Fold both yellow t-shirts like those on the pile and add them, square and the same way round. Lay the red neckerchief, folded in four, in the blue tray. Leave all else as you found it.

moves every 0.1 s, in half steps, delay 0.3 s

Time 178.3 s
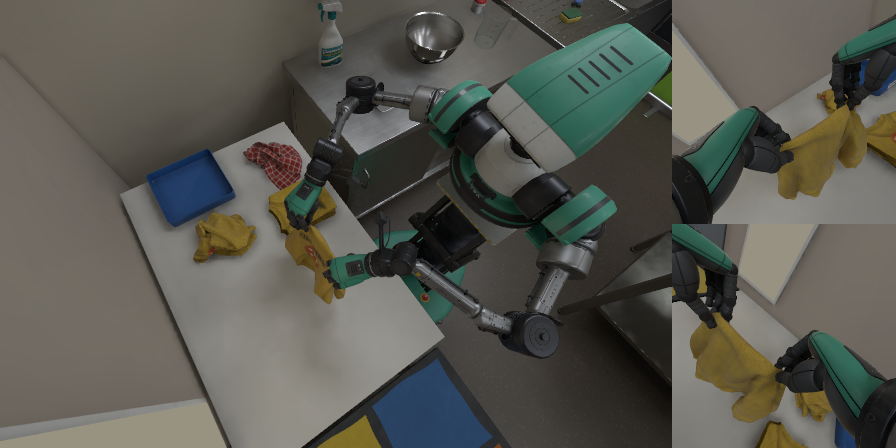C564 R490713351501598478435484426000t514541625i523552626m503553627r487547622l473549609e530693459 L509712324473593527593518532001t513465625i522448626m501449627r488453622l472451609e619691278

hold
hold
hold
hold
hold
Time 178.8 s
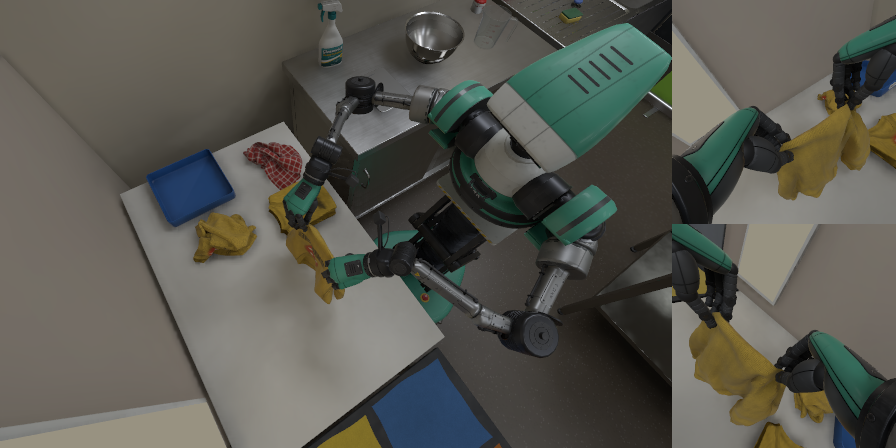C564 R490713351501598478435484426000t514541625i523552626m503553627r487547622l473549609e530693459 L509711323473593527593518532001t513465625i522448626m501449627r488453622l472451609e619691278

hold
hold
hold
hold
hold
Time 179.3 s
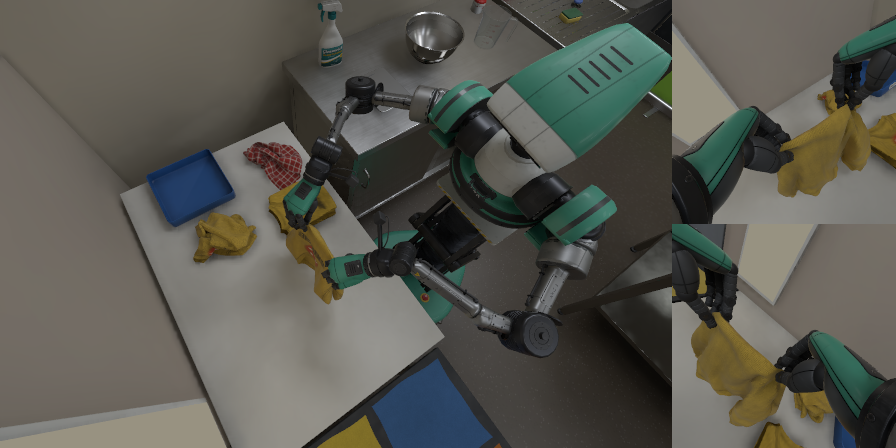C564 R490713351501598478435484426000t514541625i523552626m503553627r487547622l473549609e530693459 L509711323473593527593518532001t513465625i522448626m501449627r488453622l472451609e619691278

hold
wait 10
R496496488 L494496490
R489494476 L487494476
R481492465 L481492463
R477490455 L476490453
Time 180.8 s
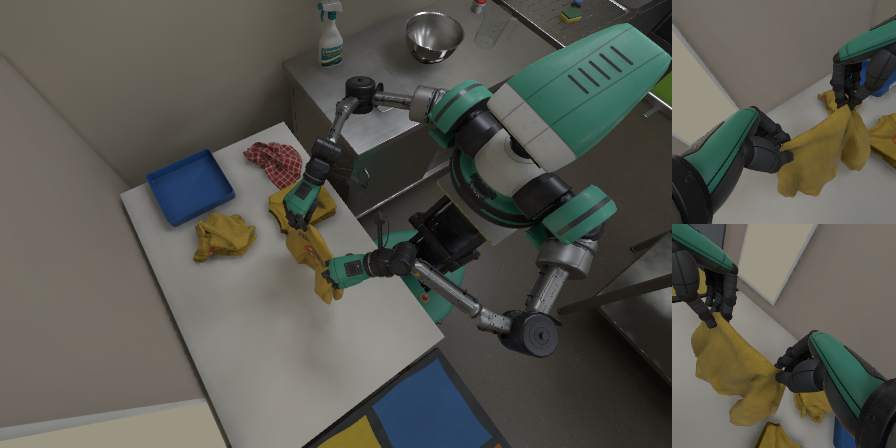C564 R490713351501598478435484426000t514541625i523552626m503553627r487547622l473549609e530693458 L509711323473593527593518532001t513465625i522448626m501449627r488453622l472451609e619691279

R474490449 L476492449
R474494449 L476494447500498500500
R474494451 L476496449
R474496451 L474496449
R474496451 L476498449500500500500e490486504
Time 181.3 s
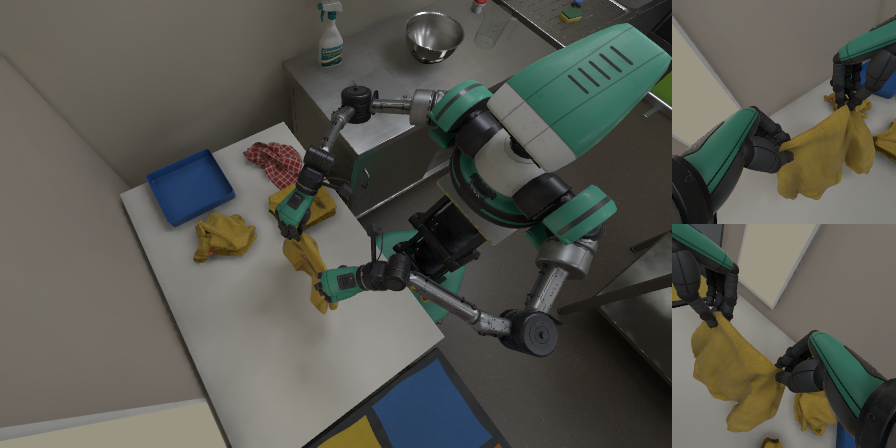C564 R485711340501598479435485425000t514541625i523552626m503553627r487547622l473549609e526693444 L503709312474593527593517532001t513465625i522448626m501449627r488453622l472451609e618690279

R476498451498500502500 L476498449e488488506
R476500449 L474498447500500502500
R474502447496500504500 L474502447498500504500
R472504443494502506500 L474506443498498506500
R470510441494502506500e504490442 L474510439498498508500
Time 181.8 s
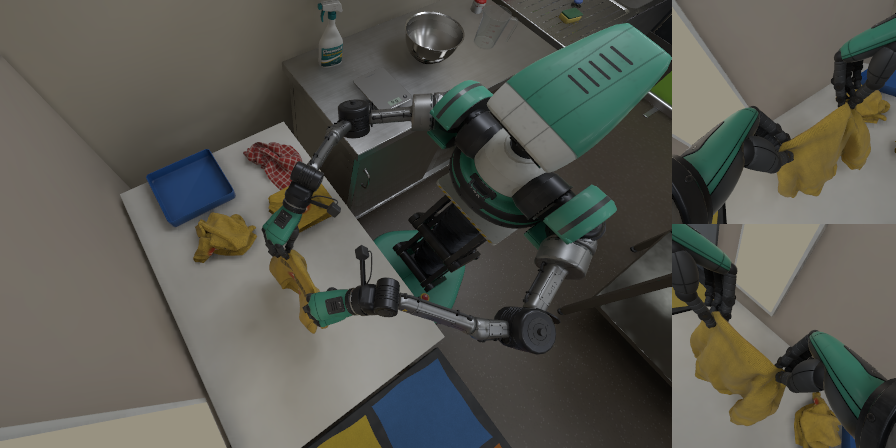C564 R478711327501598479435484425000t514541625i523552626m503553627r487547622l473549609e525692429 L497709299474593527593517532001t513465625i522448626m501449627r488453622l472451609e614688281

R474514443494500506500 L474516443496500508500
R478518451492500506500 L478520451496500508500
R489524468492500506500 L489524466498498508500
R497530484494502506500 L497530482498498508500
R504544496494502506500 L506544494496500506500
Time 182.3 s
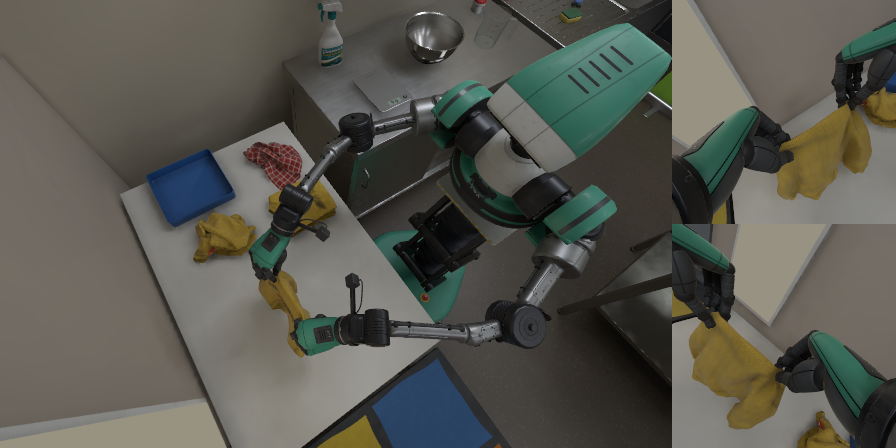C564 R472713311498597475436479426000t514541625i523553626m503553627r487547622l473549609e527691415 L490712283469592526592523531001t513464625i522448626m501449627r488453622l472451609e610689284

R508556500494500504500 L508554500496500506500
R510560504494500504500 L510558504498500506500
R512554506494500504500 L512554506498500506500
R520544513494500504500 L520544511498500506500e532524485
R531536521496500504500 L531536519498500506500e539520479
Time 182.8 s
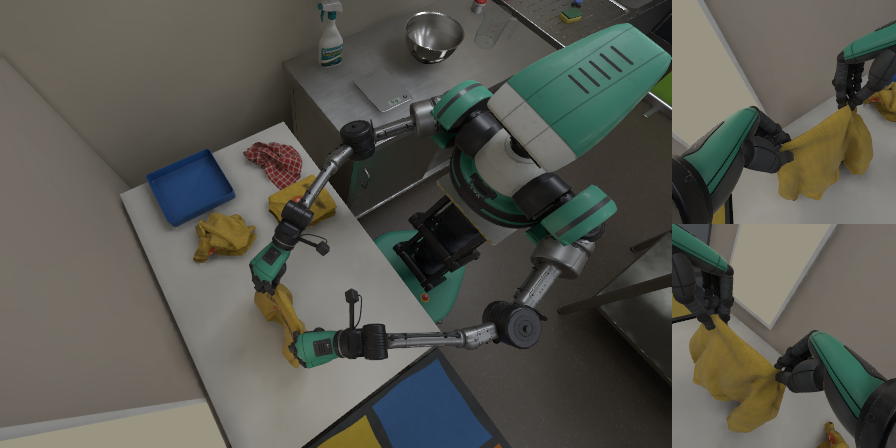C564 R471723308494595470437473427000t514541625i523553626m503553627r487547622l473549609e528696416 L489721280464590524591528531001t513464625i522448626m501449627r488453622l472451609e613695284

R541532527496500504500 L541532525498500506500
R547532528 L547532530500500504500
R547532530496500502500e508522554 L549530532500500504500
R547532530496500502500 L547530532498500504500
R545534529496498502500 L543532529498500504500
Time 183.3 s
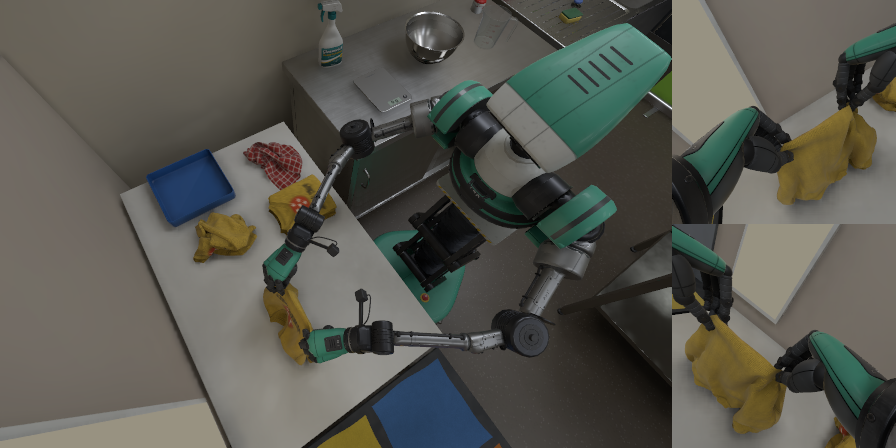C564 R479735312489593465438467429000t514541625i523553626m503553627r487547622l473549609e529706428 L496734284458588522589534531001t513464625i522448626m501449627r488453622l472451609e625703279

R543536527498498502500 L541534527500500504500
R539536525498500502500 L539536525500500504500
R537536525498500502500 L537540525
R537538523498500502500 L535540525500500504500
R537540523498500502500 L535540525498500504500
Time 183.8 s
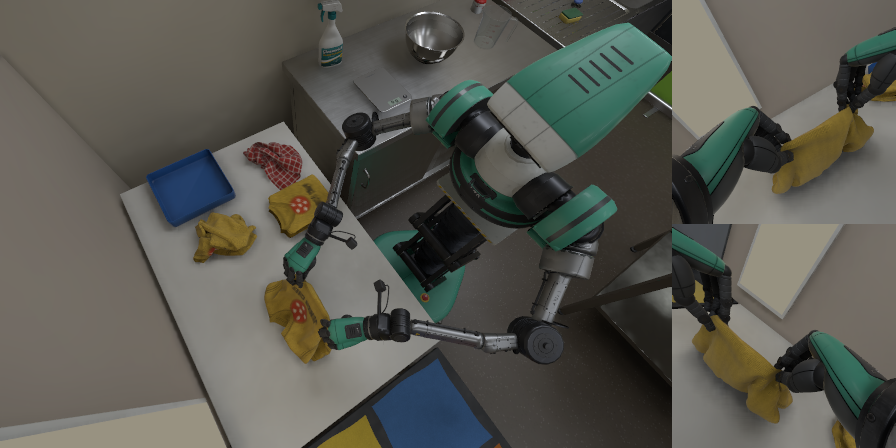C564 R490744320487592463439463430000t514541625i523553626m503553627r487547622l473549609e532713440 L508742292455587520587538531001t513464625i522448626m501449627r488453622l472451609e637711277

R537540523496500502500 L537540523498500504500
R535540523 L537538523
R535540523 L535538523500500502500
R535540523 L533536523
R535540521 L533538521
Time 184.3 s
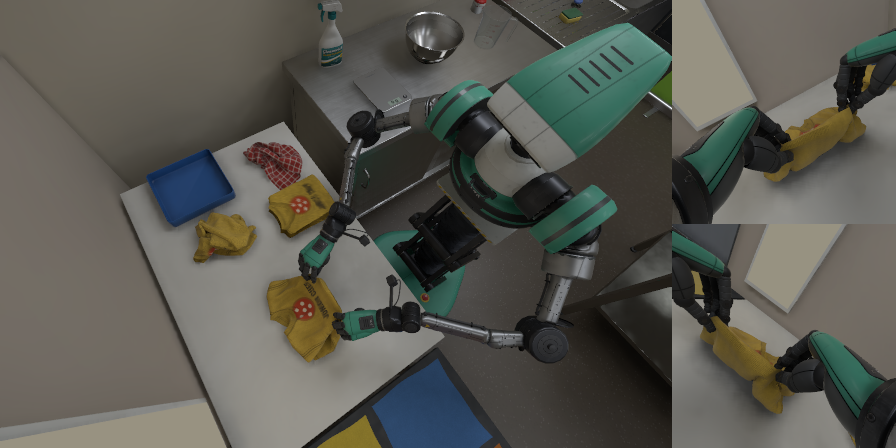C564 R499754327485590460439459432000t514541625i523553626m503553627r487547622l473549609e538719448 L517753298452586519586541530001t513464625i522448626m501449627r488453622l472451609e646719279

R533540521 L533536521
R529538519e517512519 L531532519e524514507
R527532517e515510518 L525526517
R520526513e512508514 L518522513
R512518510 L512514510
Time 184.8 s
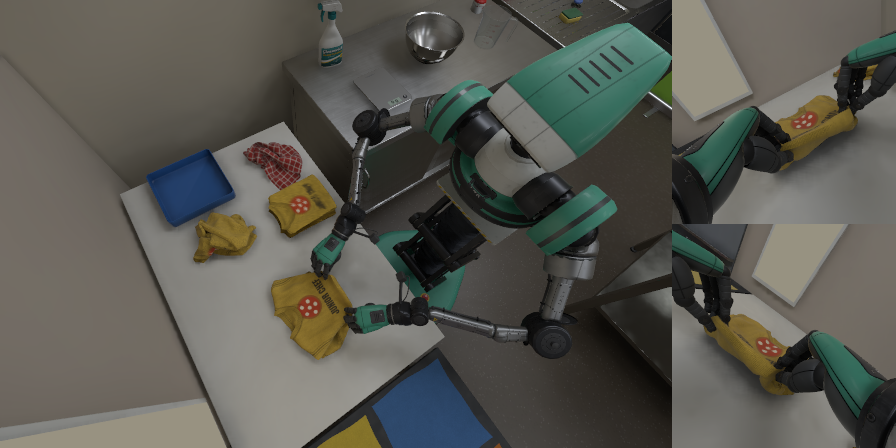C564 R507764332485590460439459432000t514541625i523553626m503553627r487547622l473549609e543723453 L525762303451585519585542530001t513464625i522448626m501449627r488453622l472451609e652724282

R506508504500498500500 L506506506
R502502500
hold
hold
R504500498 L504500496
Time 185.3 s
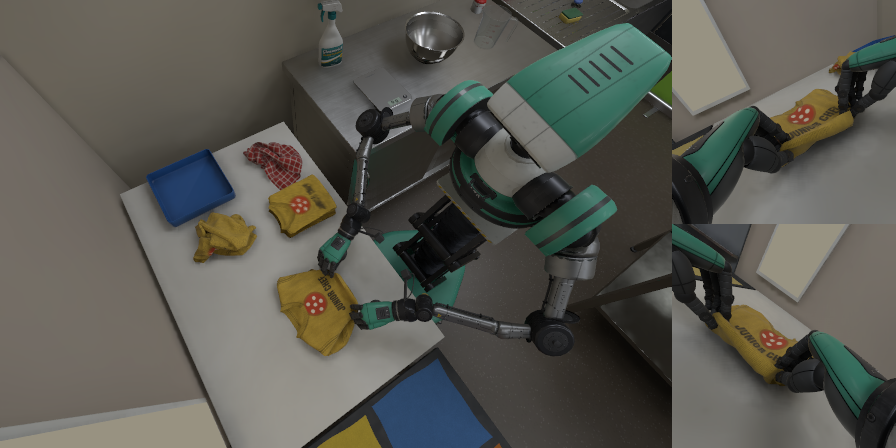C564 R512770335485590460440459431000t514541625i523553626m503553627r487547622l473549609e545725456 L529767306451585519585542530001t513464625i522448626m501449627r488453622l472451609e656727283

R506500494 L508500494
R510500490 L512500490
R514498486 L512500488
R514500486 L512500486
R512500488 L512498488
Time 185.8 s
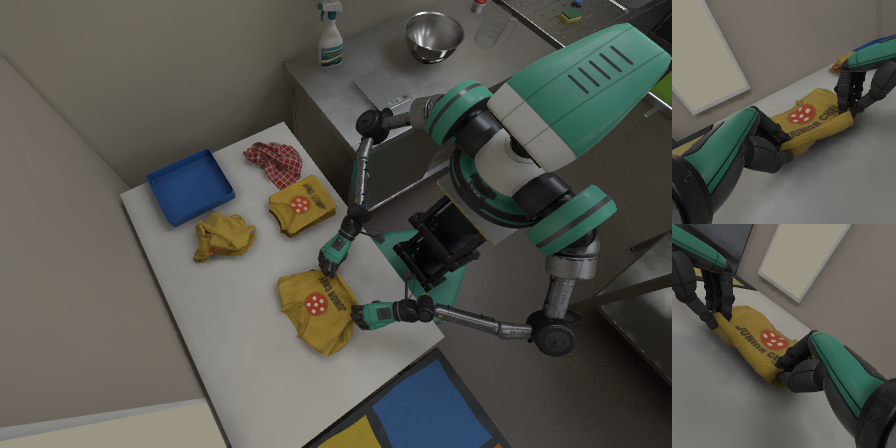C564 R513770334485590460440459431000t514541625i523553626m503553627r487547622l473549609e545726455 L530767305451585519586542530001t513464625i522448626m501449627r488453622l472451609e657726283

R508500492 L510498492
R506498496 L506500494
hold
hold
L500498500
